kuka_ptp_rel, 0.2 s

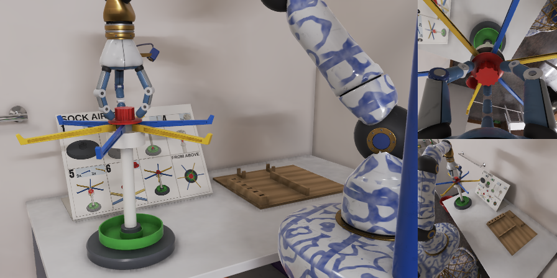R joints -15 31 27 67 -14 85 -116, 506 272 1079, 1 0 -100, -92 40 -1, 54, tips 0 -35 146, 30 17 146, -30 18 147. Torso joints 491. Base. Camera -266 741 1217, 72 -66 -22, -68 -73 -1

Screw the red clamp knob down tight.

PTP_REL {A1 0.04, A2 0.01, A3 0.05, A4 -0.05, A5 -0.02, A6 0.07, A7 -0.31}
GRIP(51.3)
SET_thumb({thumb_x 0.0, thumb_y 2.1, thumb_z 0.0})
SET_index({index_x -2.3, index_y -1.2, index_z -0.1})
SET_middle({middle_x 1.6, middle_y -0.7, middle_z 0.7})
